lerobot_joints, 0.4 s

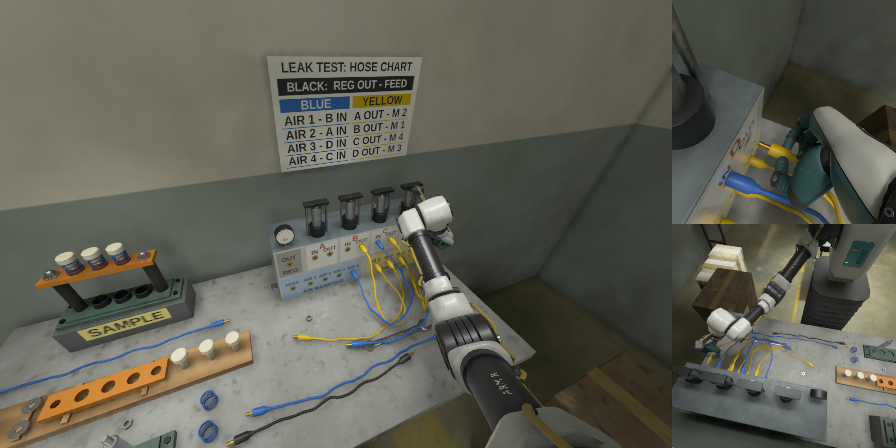R joints 40 31 69 -2 -86 85, 569 -560 983, 38 11 -92, -3 -99 -13, 2, tips 19 35 105, 18 59 107, 7 45 63, -10 43 56, -22 42 51. Torso joints 379. Base. Head -22 33. Camera 85 -39 1499, 76 -31 -56, -38 -93 0
{"j1.pos": 40.2, "j2.pos": 30.6, "j3.pos": 68.8, "j4.pos": -1.7, "j5.pos": -85.8, "j6.pos": 85.3, "grip.pos": 2, "thumb_x.pos": 19.0, "thumb_y.pos": 34.9, "thumb_z.pos": 105.3, "index_x.pos": 18.5, "index_y.pos": 59.1, "index_z.pos": 107.2, "middle_x.pos": 6.5, "middle_y.pos": 44.8, "middle_z.pos": 62.8, "ring_x.pos": -10.3, "ring_y.pos": 42.6, "ring_z.pos": 56.2, "little_x.pos": -22.1, "little_y.pos": 41.9, "little_z.pos": 51.0, "t1.pos": 378.9, "forward.pos": 0.0, "left.pos": 0.0, "turn_left.pos": 0.0, "pan.pos": -22.0, "tilt.pos": 33.1}

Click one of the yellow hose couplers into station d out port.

{"j1.pos": 40.7, "j2.pos": 30.4, "j3.pos": 67.9, "j4.pos": -2.1, "j5.pos": -85.2, "j6.pos": 85.1, "grip.pos": 0, "thumb_x.pos": 20.7, "thumb_y.pos": 56.0, "thumb_z.pos": 92.2, "index_x.pos": 23.3, "index_y.pos": 37.1, "index_z.pos": 90.2, "middle_x.pos": 6.5, "middle_y.pos": 44.8, "middle_z.pos": 62.7, "ring_x.pos": -10.6, "ring_y.pos": 42.1, "ring_z.pos": 55.7, "little_x.pos": -21.4, "little_y.pos": 41.4, "little_z.pos": 51.0, "t1.pos": 379.0, "forward.pos": 0.0, "left.pos": -0.1, "turn_left.pos": 0.0, "pan.pos": -22.1, "tilt.pos": 33.2}
